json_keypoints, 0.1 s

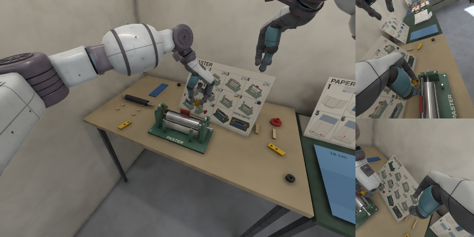R 775 -201 1166, -1 0 -100, 100 -1 -1, 15, tips 21 33 153, 23 83 155, 9 54 93. L 781 1 989, -11 12 -99, -9 99 13, 9, tips 21 -37 153, 24 -77 155, 9 -55 79. Base. Head 8 41. Camera 232 12 1355, 75 11 -66, 14 -99 0
{"right": {"points": [775.8, -201.0, 1285.8, 757.4, -200.7, 1165.9, 792.9, -200.9, 1165.7], "thumb": [21.5, 32.8, 153.2], "index": [23.2, 83.1, 154.9], "middle": [8.7, 54.2, 92.9]}, "left": {"points": [794.8, -13.5, 1107.9, 780.2, 14.9, 991.3, 782.7, -13.3, 987.6], "thumb": [21.1, -37.0, 153.0], "index": [23.6, -76.7, 155.0], "middle": [8.7, -55.4, 79.1]}, "base": [0.0, 0.0, 0.000], "head": [0.140, 0.716]}

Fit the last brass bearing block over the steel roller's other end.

{"right": {"points": [775.8, -201.6, 1286.1, 757.5, -201.2, 1166.2, 792.9, -201.3, 1166.0], "thumb": [21.5, 32.7, 153.2], "index": [23.1, 82.4, 154.4], "middle": [8.7, 54.6, 92.6]}, "left": {"points": [774.4, -49.7, 1111.2, 758.8, -22.6, 994.9, 754.8, -42.1, 992.6], "thumb": [23.3, -54.5, 148.1], "index": [26.5, -58.7, 149.0]}, "base": [0.0, -0.1, 0.000]}
